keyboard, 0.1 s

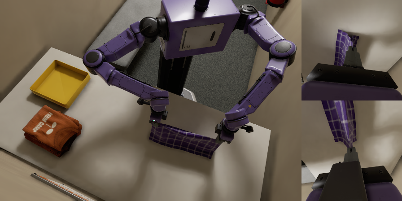R 47 942 397, -3 99 -11, -27 -12 -96, 2. L 350 942 314, -4 99 -11, -27 -12 -96, 2. Base. Camera 1093, 2 87 49, 100 -2 0

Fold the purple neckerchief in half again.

R> r9 s4 k2 e1 x2 L> a1 r9 s6 k1 e1 x2
